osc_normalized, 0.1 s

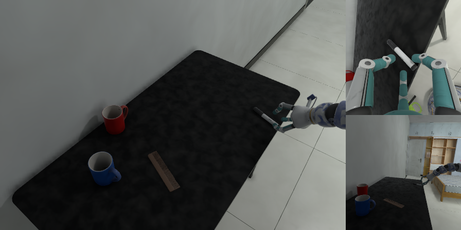R 607 -184 44, 67 22 -71, -67 -22 -71, 42, tips 0 -29 147, 26 15 146, -25 15 147. Camera 50 469 833, 65 -23 -72, -32 -95 1

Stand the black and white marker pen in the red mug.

[0.001, 0.000, -0.026, -0.001, -0.004, 0.006, 0.48, 0.000, 0.012, 0.008, -0.002, 0.002, 0.009, 0.005, -0.002, 0.009]
